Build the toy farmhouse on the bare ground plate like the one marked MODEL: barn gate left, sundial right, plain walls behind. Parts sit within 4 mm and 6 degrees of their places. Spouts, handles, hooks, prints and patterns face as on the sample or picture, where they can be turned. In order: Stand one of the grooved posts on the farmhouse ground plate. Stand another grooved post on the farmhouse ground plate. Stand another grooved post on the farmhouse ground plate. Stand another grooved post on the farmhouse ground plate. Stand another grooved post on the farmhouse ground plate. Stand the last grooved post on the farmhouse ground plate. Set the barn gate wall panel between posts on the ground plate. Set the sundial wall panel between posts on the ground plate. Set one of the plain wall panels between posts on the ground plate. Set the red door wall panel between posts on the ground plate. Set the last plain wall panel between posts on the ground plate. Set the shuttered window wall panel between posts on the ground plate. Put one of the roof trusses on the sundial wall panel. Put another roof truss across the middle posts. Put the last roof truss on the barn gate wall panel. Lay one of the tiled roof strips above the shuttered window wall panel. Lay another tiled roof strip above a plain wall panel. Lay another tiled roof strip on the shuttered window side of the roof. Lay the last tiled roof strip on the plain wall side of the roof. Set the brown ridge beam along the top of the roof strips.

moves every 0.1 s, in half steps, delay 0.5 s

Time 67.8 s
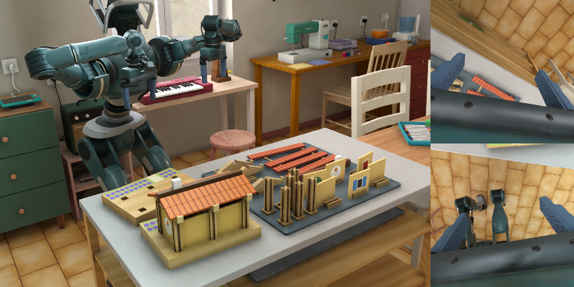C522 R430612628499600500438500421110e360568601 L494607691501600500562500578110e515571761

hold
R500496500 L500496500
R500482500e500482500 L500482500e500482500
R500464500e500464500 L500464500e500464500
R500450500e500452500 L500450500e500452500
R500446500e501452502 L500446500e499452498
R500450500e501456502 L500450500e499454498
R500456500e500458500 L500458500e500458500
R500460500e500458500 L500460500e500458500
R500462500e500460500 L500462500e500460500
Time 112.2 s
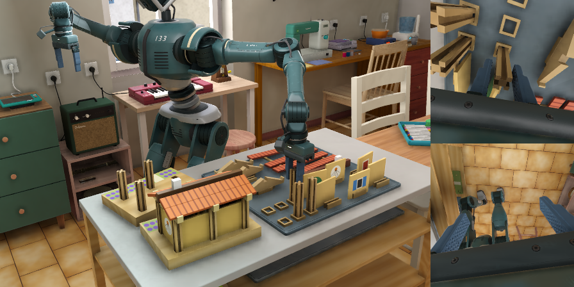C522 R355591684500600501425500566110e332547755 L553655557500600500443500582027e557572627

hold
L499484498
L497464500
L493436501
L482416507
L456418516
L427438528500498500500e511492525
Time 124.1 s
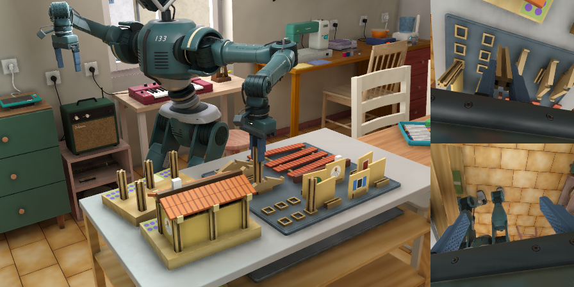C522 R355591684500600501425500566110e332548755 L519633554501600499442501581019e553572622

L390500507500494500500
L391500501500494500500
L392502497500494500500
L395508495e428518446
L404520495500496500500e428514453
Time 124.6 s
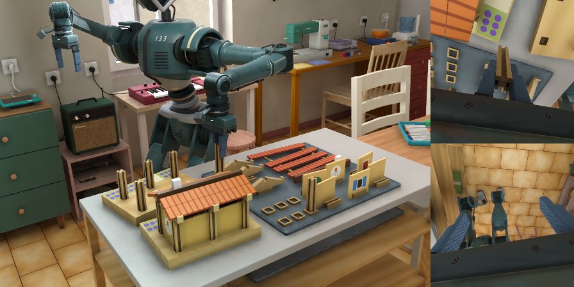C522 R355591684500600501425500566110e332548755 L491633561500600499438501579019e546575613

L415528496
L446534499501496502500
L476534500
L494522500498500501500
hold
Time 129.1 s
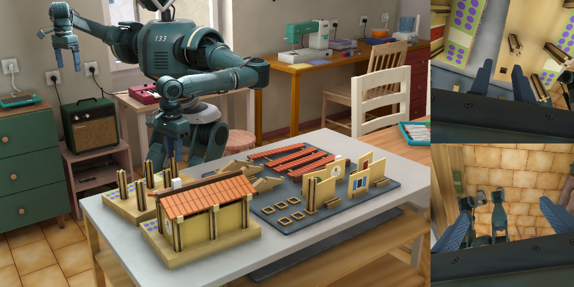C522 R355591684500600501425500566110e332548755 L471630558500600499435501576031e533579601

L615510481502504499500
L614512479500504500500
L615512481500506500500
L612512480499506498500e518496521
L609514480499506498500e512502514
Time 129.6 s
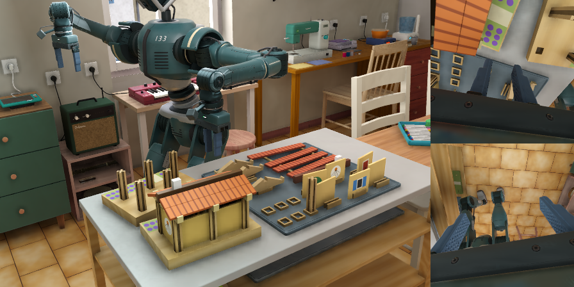C522 R355591684500600501425500566110e332548755 L501629553500600500439500579031e546575613

L609516480500506500500
L608518481500506500500
L605520481499504498500
L601526482499504498500
L591530483500506497500
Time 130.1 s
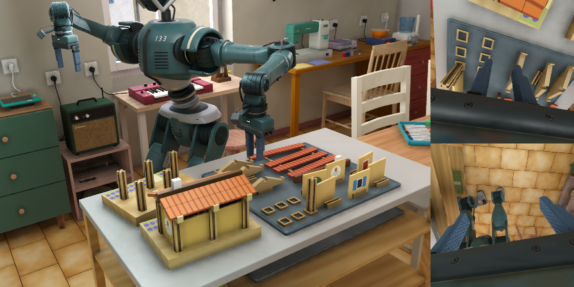C522 R355591684500600501425500566110e332548755 L528631548500600500443500582031e552573620

L568532487
L539528493
L516516497
L506506500
hold
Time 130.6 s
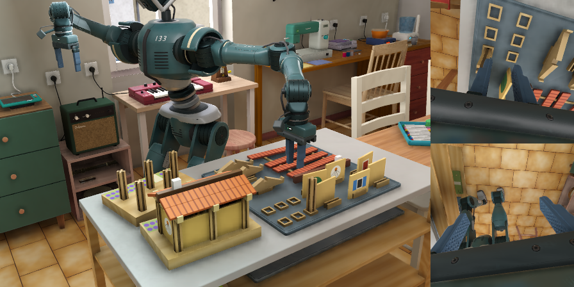C522 R355591684500600501425500566110e332548755 L557638543500600500447499585031e550574617

hold
L499514498
L500530500498500501500
L500544500
L501548502
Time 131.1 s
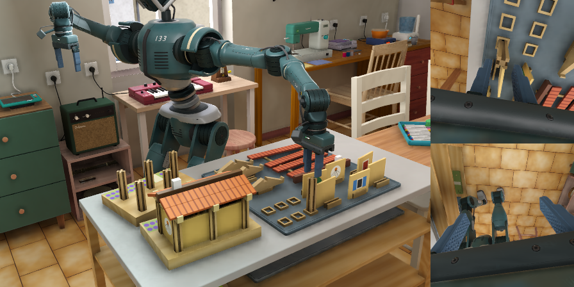C522 R355591684500600501425500566110e332548755 L563642542500600500447500585031e548575615

L500546500
L500536500
L500520500
hold
hold
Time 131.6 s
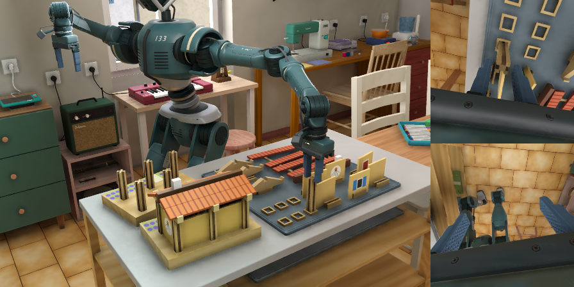C522 R355591684500600501425500566110e332548755 L563649542500600500447500585031e547576613

L500500500
L500500500500500500469
hold
hold
hold
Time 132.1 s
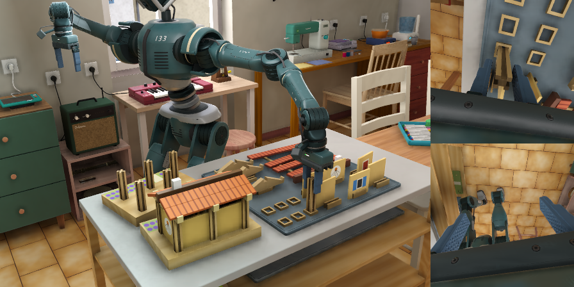C522 R355591684500600501425500566110e332548755 L563655542500600500448500585031e545578612

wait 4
L500484500
L497462500
L491432502
L480414507
L450418519500498500500
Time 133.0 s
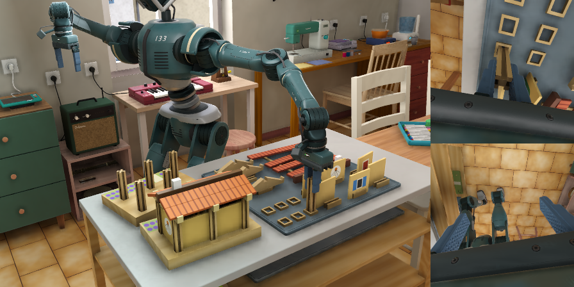C522 R355591684500600501425500566110e332548755 L563655542500600500448500585019e545578612

L421438531501494502500e532484544
L403464538501494502500e526490536
L396486542501494502500e518492527
L390498544501494502500e513494521
L389500545501494502500e506498510
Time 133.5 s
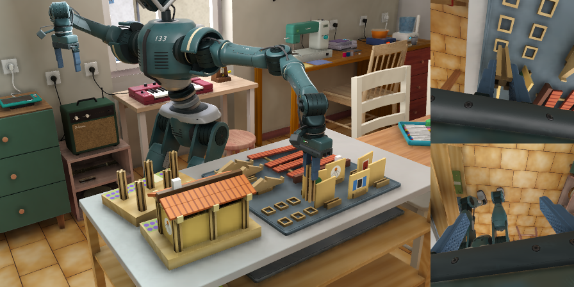C522 R355591684500600501425500566110e332547755 L560640543500600499447501585019e551573619

L390500544501494502500e501502502
L390500544501494502500
L392500543500494503500
L395502543501494502500
L396502542501494502500
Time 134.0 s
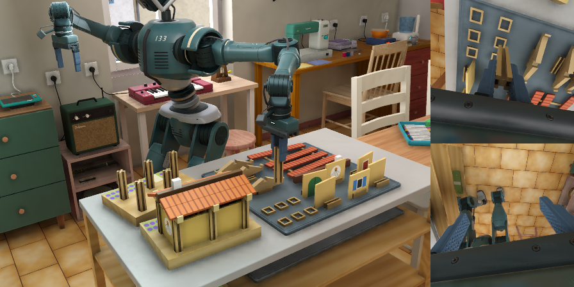C522 R355591684500600501425500566110e332548755 L531633554501600499442501582019e556571626

L396504542500494500500
L399506539500494500500
L402510539500494500500
L406516538501494502500
L416524535501494502500
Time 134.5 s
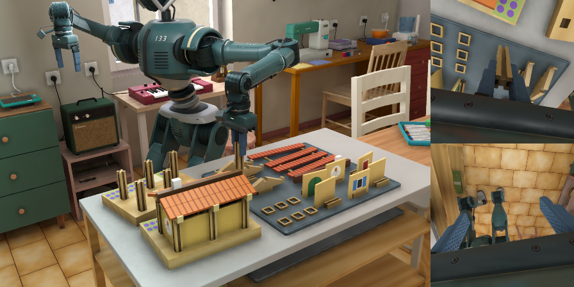C522 R355591684500600501425500566110e332547755 L506633564500600499438501579019e553572622

L441530524
L469530513
L490520506
hold
hold
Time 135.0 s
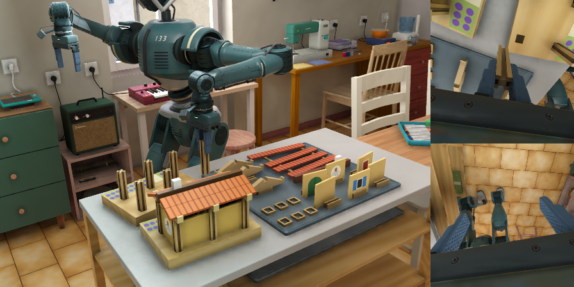C522 R355591684500600501425500566110e332547755 L478637575500600499434501575019e545576611

hold
hold
L502512499
L502524499
L502534499
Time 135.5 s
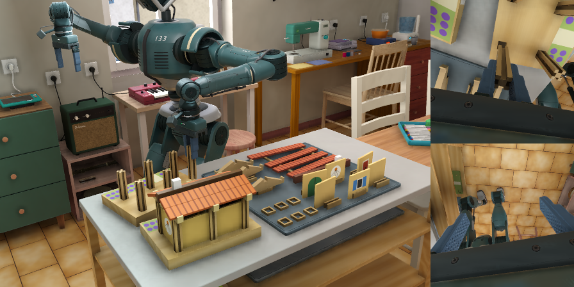C522 R355591684500600501425500566110e332547755 L474641577500600499434501575019e543577609

L500534500500498500500
L500528500
L500522500
L500518500
L500518500
L500520500
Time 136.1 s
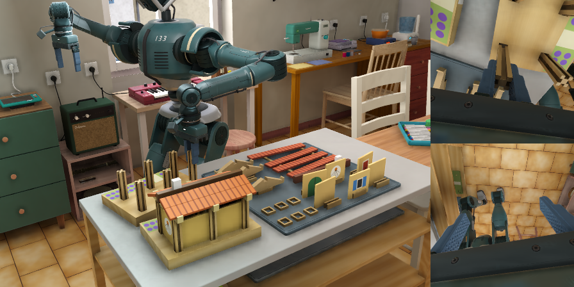C522 R355591684500600501425500566110e332547755 L475648577500600499433501574019e542578609

L500522500
L500522500
L500518500
L500514500
hold
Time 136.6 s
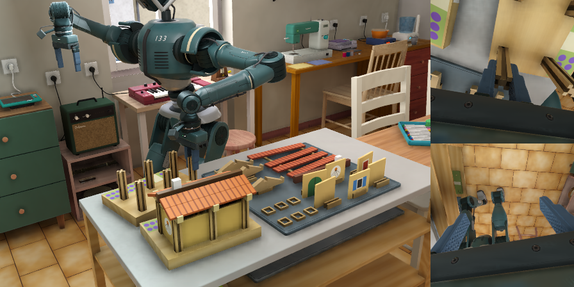C522 R355591684500600501425500566110e332547755 L475651577500600499433501574019e541579608

hold
L500506500500500500512
L500500500
hold
hold
hold
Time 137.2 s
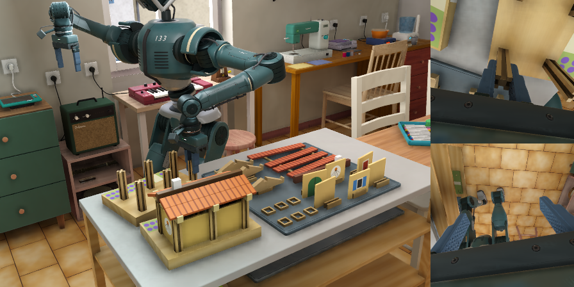C522 R355591684500600501425500566110e332547755 L474653577500600499433501574019e541580608

hold
hold
hold
L500484500
L500466500
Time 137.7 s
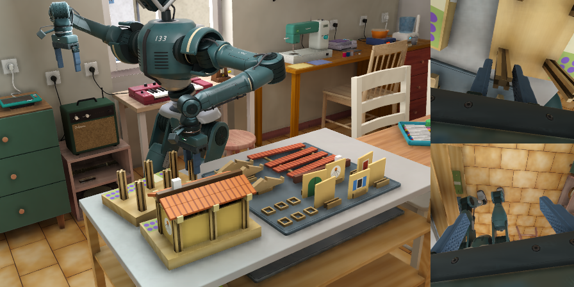C522 R355591684500600501425500566110e332548755 L474654577500600499433501574031e541580608

L504438499500502500500
L511418498
L536416496500504500500
L563428494500506500500
L587452491502508499500e548478556
L600474491502510499500e548482562
L607492490500510500500e543482566
